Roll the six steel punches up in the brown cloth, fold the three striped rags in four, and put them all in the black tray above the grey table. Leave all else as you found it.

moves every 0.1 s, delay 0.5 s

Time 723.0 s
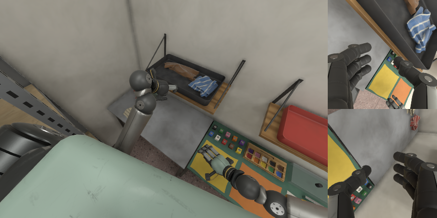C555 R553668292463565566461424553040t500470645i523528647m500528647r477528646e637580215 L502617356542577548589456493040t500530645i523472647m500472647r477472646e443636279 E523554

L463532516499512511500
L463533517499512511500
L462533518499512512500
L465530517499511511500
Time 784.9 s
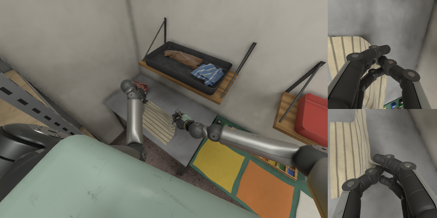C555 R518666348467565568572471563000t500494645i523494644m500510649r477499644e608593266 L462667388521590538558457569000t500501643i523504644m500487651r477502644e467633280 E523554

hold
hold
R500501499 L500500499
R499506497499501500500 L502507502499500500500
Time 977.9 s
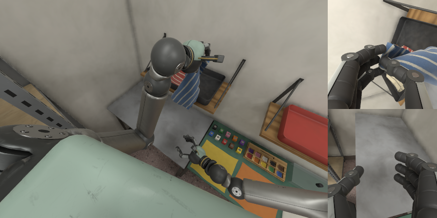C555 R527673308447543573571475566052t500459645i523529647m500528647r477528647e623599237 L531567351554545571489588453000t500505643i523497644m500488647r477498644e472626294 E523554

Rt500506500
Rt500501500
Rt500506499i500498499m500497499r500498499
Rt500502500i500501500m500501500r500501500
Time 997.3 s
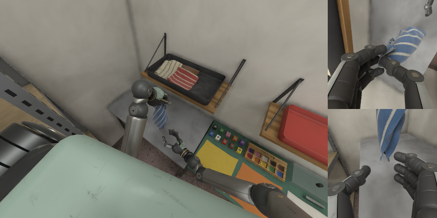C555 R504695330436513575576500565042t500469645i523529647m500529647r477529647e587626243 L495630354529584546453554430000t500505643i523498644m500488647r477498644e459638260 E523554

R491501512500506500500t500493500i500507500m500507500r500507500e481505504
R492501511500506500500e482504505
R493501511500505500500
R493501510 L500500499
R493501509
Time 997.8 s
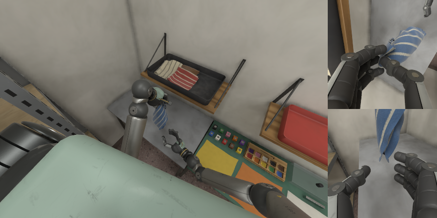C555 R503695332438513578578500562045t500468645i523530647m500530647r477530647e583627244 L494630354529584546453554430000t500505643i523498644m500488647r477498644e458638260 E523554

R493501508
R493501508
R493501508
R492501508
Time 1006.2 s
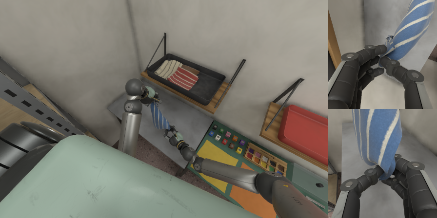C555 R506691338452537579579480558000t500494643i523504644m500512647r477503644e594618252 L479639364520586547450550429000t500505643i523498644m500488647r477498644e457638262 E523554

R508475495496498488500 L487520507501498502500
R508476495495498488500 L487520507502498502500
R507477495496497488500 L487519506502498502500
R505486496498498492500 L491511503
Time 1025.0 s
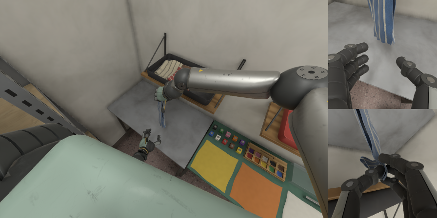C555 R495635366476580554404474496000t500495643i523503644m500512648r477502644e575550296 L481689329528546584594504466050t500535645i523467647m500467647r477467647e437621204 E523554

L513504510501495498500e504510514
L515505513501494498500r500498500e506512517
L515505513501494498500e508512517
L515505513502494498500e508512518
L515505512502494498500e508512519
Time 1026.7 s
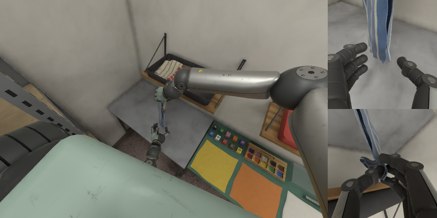C555 R495635366476580554404474496000t500495643i523503644m500512648r477502644e575550296 L493697346516542589598500482053t500536645i523465647m500465647r477465647e444633225 E523554

hold
hold
hold
Lt500499500i500501500m500501500r500501500
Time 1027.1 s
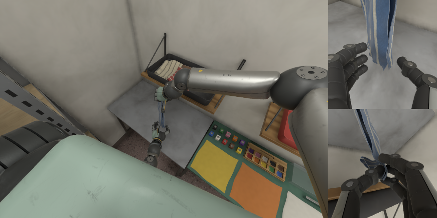C555 R495635366476580554404474496000t500495643i523503644m500512648r477502644e575550296 L494699350516542589598500482053t500536645i523465647m500465647r477465647e446634228 E523554

L501499500t500495500i500505500m500505500r500505500
Lt500492500i500508500m500508500r500508500
L501499500t500489500i500511500m500511500r500511500
L501500500t500488500i500512500m500512500r500512500
L501500500t500488500i500512500m500512500r500512500
L501499500t500498500i500501500m500501500r500501500
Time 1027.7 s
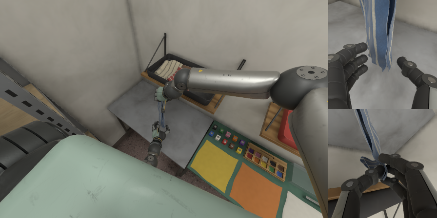C555 R495635366476580554404474496000t500495643i523503644m500512648r477502644e575550296 L494699351517542589598500482053t500536645i523466647m500466647r477465647e446634229 E523554

L501499500t500494498i500503499m500503499r500504499
L501499500t500498500i500502500m500502500r500503500
L501499500t500499500i500501500m500501500r500501500
Lt500496499i500502499m500502499r500502499
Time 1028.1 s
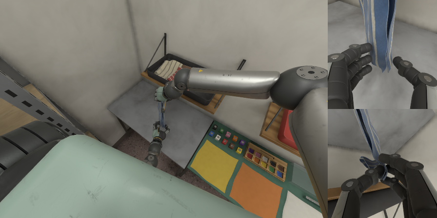C555 R495635366476580554404474496000t500495643i523503644m500512648r477502644e575550296 L495699351516542589598500482030t500525645i523477647m500477647r477477647e446635229 E523554

Lt500491497i500505498m500505498r500505498
Lt500488496i500506498m500506498r500506498
hold
Li500504500m500504500r500504500
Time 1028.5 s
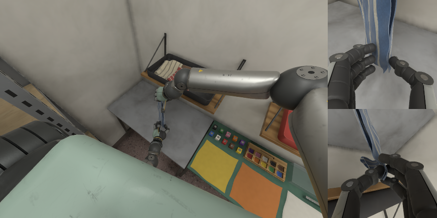C555 R495635366476580554404474496000t500495643i523503644m500512648r477502644e575550296 L495699352517542589598500482021t500520644i523481646m500481646r477482647e447635230 E523554

Lt500496499i500503500m500503500r500503500
Lt500499500
Lt500501501r500501500
Lt500503502i500500501m500500501r500499501
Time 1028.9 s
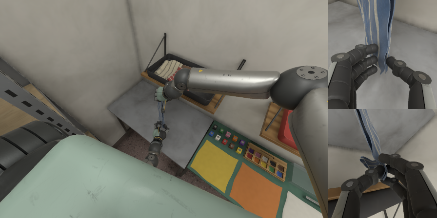C555 R495635366476580554404474496000t500495643i523503644m500512648r477502644e575550296 L495699352516542589598500482009t500512642i523486645m500486645r477486645e447635230 E523554

Lt500504502i500498501m500499501
Lt500504502r500498501
Lt500503502i500499501
Lt500503502i500499501m500499501
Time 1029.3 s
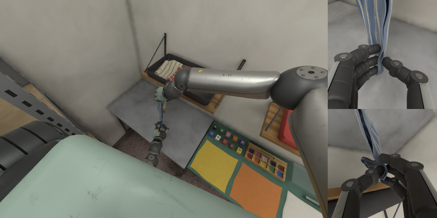C555 R495635366476580554404474496000t500495643i523503644m500512648r477502644e575550296 L495699352516542589598500482002t500508641i523489645m500489645r477489645e447635230 E523554

hold
hold
hold
hold
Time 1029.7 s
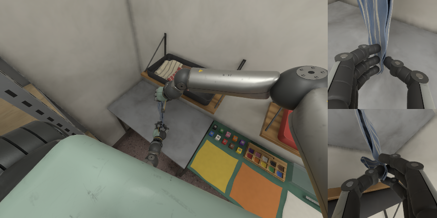C555 R495635366476580554404474496000t500495643i523503644m500512648r477502644e575550296 L495699352517542589598500482006t500512643i523488645m500488646r477488646e447635230 E523554

hold
Lt500501500
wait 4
L500500499t500497499i500502499m500501499r500501500
L501500500t500493498i500504499m500504499r500503500
L501500500t500489496i500506498m500506498r500506499
L501500500t500490496r500505498
Lt500492497i500505499m500505499r500505499
Lt500493497r500503499
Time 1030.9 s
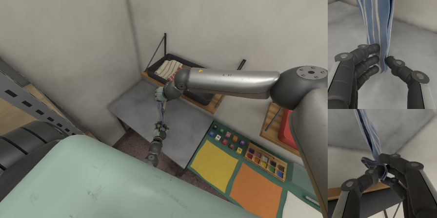C555 R495635366476580554404474496000t500495643i523503644m500512648r477502644e575550296 L495699352517542589598500482010t500515644i523487646m500487647r477488646e447635230 E523554

hold
Li500502500m500507498r500502500
Lt500493498
hold
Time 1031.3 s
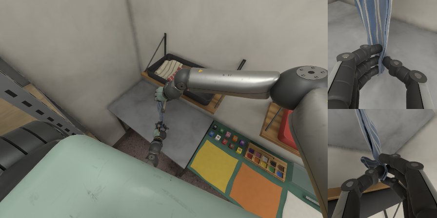C555 R495635366476580554404474496000t500495643i523503644m500512648r477502644e575550296 L495700352516542589598500482001t500508642i523492645m500490646r477492645e447635230 E523554

Lt500493497i500502499r500502499
Lt500493497m500509497
Lr500502499
hold
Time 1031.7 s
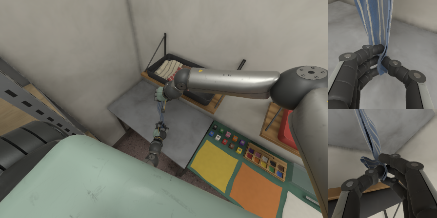C555 R495635366476580554404474496000t500495643i523503644m500512648r477502644e575550296 L495699352516542589598500482000t500507642i523495645m500489646r477495645e447635230 E523554

Lt500493497
hold
hold
R502499496499505503500 L496499497499503506500i500502500
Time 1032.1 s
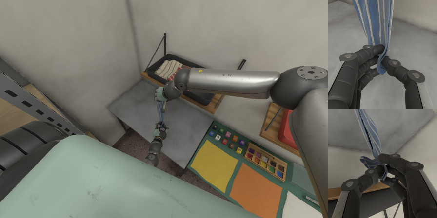C555 R495635366476580554404474496000t500495643i523503644m500512648r477502644e575550296 L495699352516542589598500482000t500506643i523495644m500488647r477496644e447635230 E523554

R504500494497510506500 L491498494498507511500
R504501493497512508500 L489498493498508513500
R503501493497512508500 L490497493498508513500t500492496
R504501493497512508500 L490498494498507513500r500501500
R504501493497512507500 L490498494498507513500
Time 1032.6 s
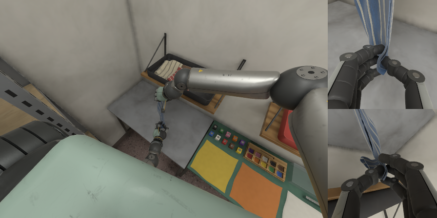C555 R495635366476580555404473497000t500495643i523503644m500512648r477502644e575550296 L495700352517542589598501481000t500506643i523495644m500488647r477497644e446635230 E523554

R504501493497512507500e505505499 L490497494498507513500m500510497
R504500493497512508500 L489497494498508513500
R505501493497512508500 L490498494497508513500
R505502493497512507500 L490497495498507513500
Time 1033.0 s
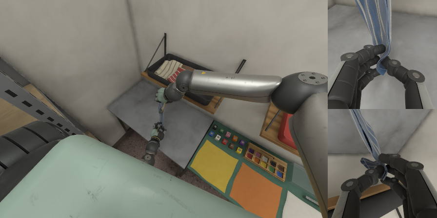C555 R496636363476580555409462516000t500495643i523503644m500512648r477502644e579555295 L491699349518549586593519470000t500506643i523496645m500488647r477497644e438634229 E523554

R505502492497512507500 L490496497498507513500
R505502492497513508500 L490497497497508513500i500502499
R507503492497513507500 L490497498497508513500
R507504490496512507500 L490497498496507512500
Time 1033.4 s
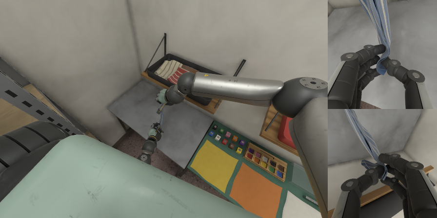C555 R498637361477580555418453534000t500495643i523503644m500512648r477502644e581558294 L486699347517555582584536459000t500506643i523496645m500488647r477497644e432633229 E523554

R508505489496512507500e508508496 L490496499495507511500e486500510
R510505489496513507500e508508496 L489496499494508512500
R510505489497513507500e509509495 L489495501494508512500
R510506489497513507500 L490495502495508512500
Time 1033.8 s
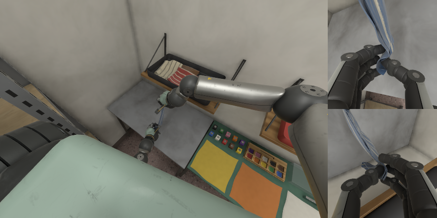C555 R500638358479580556432447551000t500495643i523503644m500512648r477502644e584563293 L481698346515562577570549448000t500506643i523497645m500488647r477498644e426633231 E523554

R509507489496513507500 L491495502495507512500
R510507489496513508500 L491496502495507512500
R510507489497513508500 L491495503495508512500
R509508489497512507500 L492495504494508512500
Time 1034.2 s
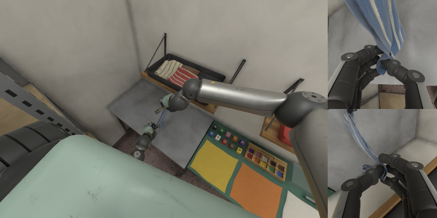C555 R504640354481581555449444565000t500495643i523503644m500512648r477502644e588566291 L477696346511570570553556436000t500506643i523497644m500488647r477498644e420632235 E523554

R509509489496513507500 L492495506494508511500
R508511489496513507500e505511494 L492495509494509509500
R509515489496513506500e504511494 L492494512494510507500
R509517490495513506500e503512494 L492493515494510504500
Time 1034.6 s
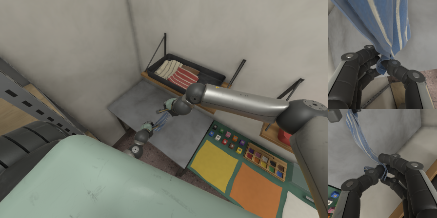C555 R508644350482582554470443577000t500495643i523503644m500512648r477502644e592572288 L472695347506577564535558427000t500506643i523497644m500488647r477498644e417632241 E523554

R508518490495513506500 L494493517493511504500
R508519490496513505500 L496493518493511504500
R508520490496513505500 L496492520493511504500
R507521491496513506500 L497493519493511504500
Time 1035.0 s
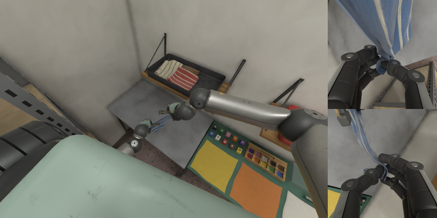C555 R512649345484583553492446584000t500495643i523503644m500512648r477502644e594577285 L468693350502583556515555418000t500506643i523497644m500488647r477498644e414632248 E523554

R506521493496513506500 L499493519494511504500
R506522495496512505500 L501494518495510504500
R505524497496511504500e496512495 L502494518496510504500
R503525498496511503500 L503493517497509504500
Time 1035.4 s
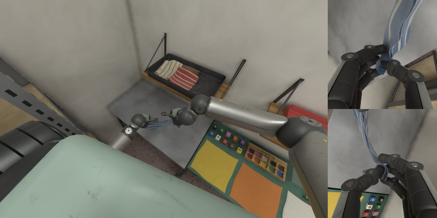C555 R516658341487586550514452587000t500495643i523502644m500512648r477502644e595584282 L466691358505588547498547412000t500506643i523497644m500488647r477498644e424636251 E523554

R502526499496510503500e492519493 L504493517497509504500
R503526501497510503500e493524489 L504494517498508504500
R504527501497510503500e492522489 L506493518498508504500
R503524500497509503500e491519491 L505493516498508504500
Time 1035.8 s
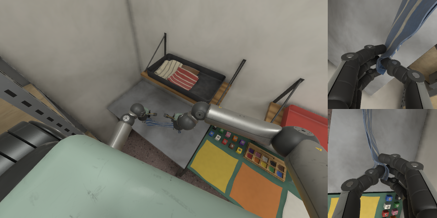C555 R518668339489588546534460585000t500495643i523502644m500512648r477502644e594591278 L465688367506592538481538410000t500506643i523497644m500488647r477498644e435638261 E523554

R502514500498506502500e494512494 L503495509499505502500
hold
hold
hold
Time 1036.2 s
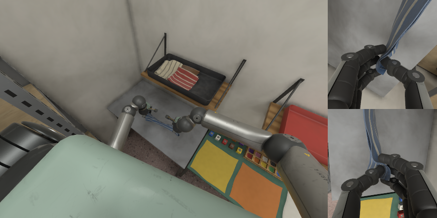C555 R519680340492590542549466580000t500495643i523502644m500512648r477502644e591600274 L467686375505594533467533412000t500506643i523497644m500488647r477498644e440637272 E523554

hold
hold
L501499500
R501499500 L502499500
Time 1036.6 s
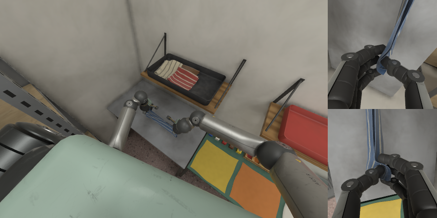C555 R520685340493591541555470578000t500496643i523502644m500512648r477502644e589603272 L468685378504595532461531413000t500506643i523497644m500488647r477498644e441637275 E523554

hold
R500499499
L500499498
hold
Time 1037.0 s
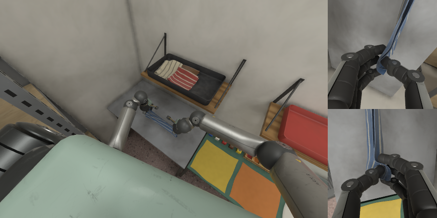C555 R520685340493591541555470578000t500496643i523502644m500512648r477502644e589603273 L468685378505595532461531413000t500506643i523497644m500488647r477498644e441637275 E523554

hold
hold
R501500499 L502499499
R507504500 L508504500501502500500
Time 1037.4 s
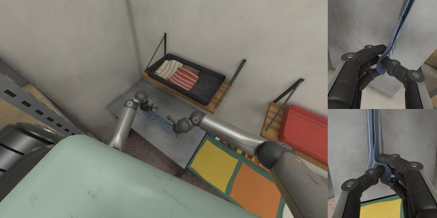C555 R520685340493591541555470578000t500496643i523502644m500512648r477502644e589603273 L468685379505595532461531413000t500506643i523497644m500488647r477498644e441637275 E523554

R514508502500501500500 L514509502501503499500
R518510503500502500500 L517511502501503499500
R518511503 L518510502502503499500
R516512502501501499500 L516512501502503498500
R513513501501501499500 L513513500501503498500
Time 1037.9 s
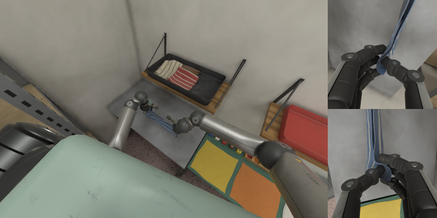C555 R520685341493591541555470578000t500496643i523502644m500512648r477502644e590603272 L469685379505595532460531414000t500506643i523497644m500488647r477498644e440637276 E523554

R508514499499501500500 L508513499
R502513497e495501502 L502513497499500500500
R497512495499500500500 L498512495498500500500
R496512493498500499500 L496511494498500500500
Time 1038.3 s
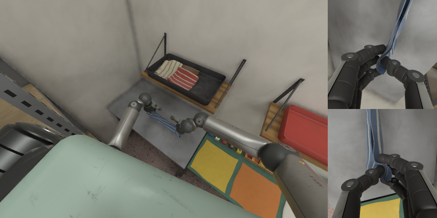C555 R527690342494591541557470577000t500496643i523502644m500512648r477502644e592603270 L476691380508594534457533416000t500506643i523497644m500488647r477498644e439636278 E523554

R494512490498500500500 L495512491497500500500
R493511489498500500500 L493511489496500500500
R493510489498500500500 L492510488496500501500
R492510489497500500500 L492509488496500501500
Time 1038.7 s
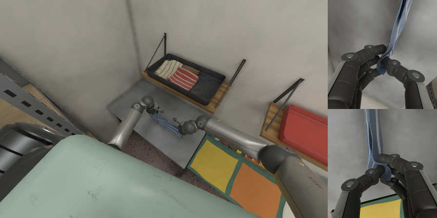C555 R530697342495592540557470576000t500496643i523502644m500512648r477502644e591605270 L479697380509594533456533417000t500506643i523497644m500488647r477498644e438636279 E523554

R492510488497500500500 L492510488496500501500
R492509488498500500500 L493510489496501501500
R493510488498500500500 L493510489496501500500
R492511488498500500500 L493510488497500500500
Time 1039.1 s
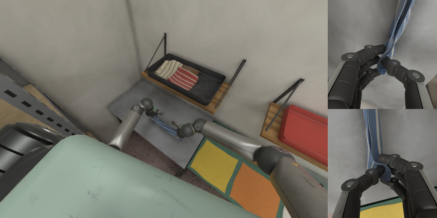C555 R527702338495593537557472577000t500496643i523502644m500512648r477502644e588607269 L476703376509596528456529415000t500506643i523497644m500488647r477498644e438636277 E523554

R492511488498500500500e492503501 L492510488497500501500
R492510489498500501500 L492509490497500501500
R493510490498500500500 L492510489497500500500
R493510488498500500500 L493511488497500500500
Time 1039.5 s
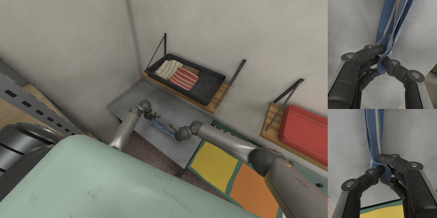C555 R524707334495594533557475578000t500496643i523502644m500512648r477502644e585610268 L473707372508597522454523414000t500506643i523497644m500488647r477498644e439636276 E523554

R492509489498500500500 L493509489497500500500
R494508490498500500500 L493507491497500501500
R494508490498500500500 L494507491496500501500
R494507490498500500500 L495507491496500501500
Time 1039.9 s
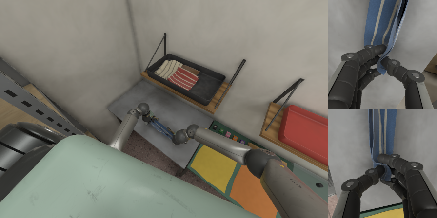C555 R520712329495595530557478579000t500496643i523502644m500512648r477502644e582612268 L469712367508598517454519413000t500506643i523497644m500488647r477498644e438637274 E523554

R494506491498500500500 L495506491497500501500
R494506491498500500500m500489496 L494506491497500501500
R494507490498500500500 L493507491497500501500
R495507491498500500500 L495506491497500500500
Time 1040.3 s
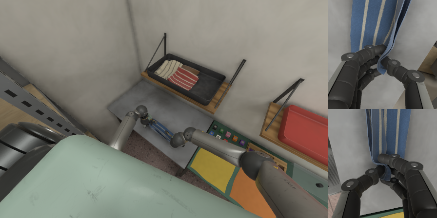C555 R517717325495596527557481580000t500496643i523502644m500512648r477502644e579615267 L466717363507599512454514412000t500506643i523497644m500488647r477498644e438637273 E523554

R497503495 L497503494
hold
hold
hold
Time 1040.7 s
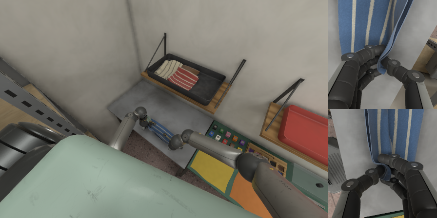C555 R514720321495597524557483580000t500496643i523502644m500512648r477502644e575617266 L463720359506600507454509412000t500506643i523497644m500488647r477498644e438637273 E523554

hold
hold
R499500497 L500499498
R498500494e500499502 L499499498499500501500
R497500493 L499500497
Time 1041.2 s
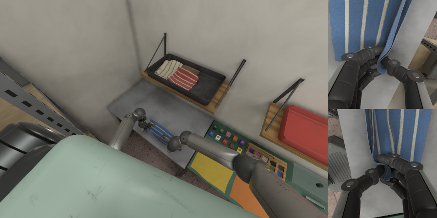C555 R513721319495597522557484581000t500496643i523502644m500512648r477502644e574617266 L462722357506600505454507411000t500506643i523497644m500488647r477498644e438637273 E523554

R497500495 L499500497499500500500
R497500494 L499499497498500500500
R497500494 L499499498
R499500496
hold
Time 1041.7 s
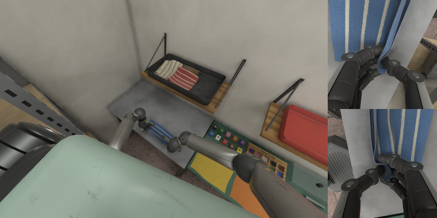C555 R512721318495597522557484581000t500496643i523502644m500512648r477502644e575617266 L462722357505600504454506411000t500506643i523497644m500488647r477498644e438637273 E523554

hold
hold
hold
R500499497 L500499497t500493497
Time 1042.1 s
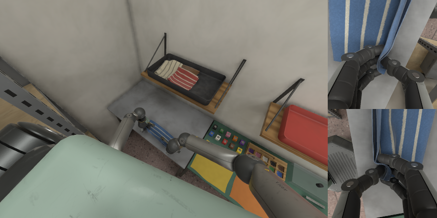C555 R511722316495597522557484581000t500496643i523502644m500512648r477502644e574617265 L461722356505600502454504411000t500506643i523497644m500488647r477498644e439637274 E523554

R499499496t500500499i500506501m500495497r500506501 L499498496t500500499i500494501m500504498r500494501
R498499495t500486502i500517503m500507499r500516502 L498498495t500513501i500483502m500492499r500483502
R498498495t500477502i500524503m500514499r500519502 L498498496t500522502i500477502m500486499r500477502
R498498495t500475502i500520502m500516500r500521502 L498498496t500523502i500480502m500484500r500480502
R498498495t500483501i500513501 L498498495t500516501r500487501
R498498495i500506500m500505500r500509500 L497497495499500500500i500494500
R498497495t500497500 L497497495498500500500t500503500
